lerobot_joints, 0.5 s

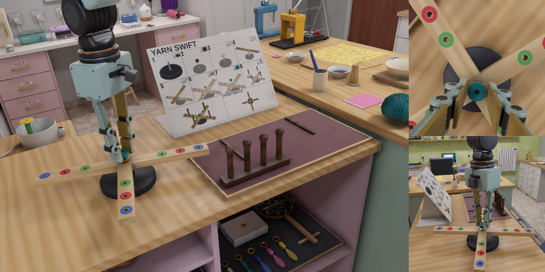R joints -23 51 82 0 47 168, 866 349 106, 0 0 -100, -57 82 0, 34. Torso joints 147. Camera 69 482 555, 79 -37 -49, -46 -88 -8
{"j1.pos": -22.7, "j2.pos": 50.7, "j3.pos": 82.4, "j4.pos": -0.2, "j5.pos": 46.8, "j6.pos": 167.8, "grip.pos": 19, "t1.pos": 147.2}

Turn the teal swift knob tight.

{"j1.pos": -22.7, "j2.pos": 50.8, "j3.pos": 82.5, "j4.pos": -0.1, "j5.pos": 46.7, "j6.pos": 153.9, "grip.pos": 24, "t1.pos": 147.2}
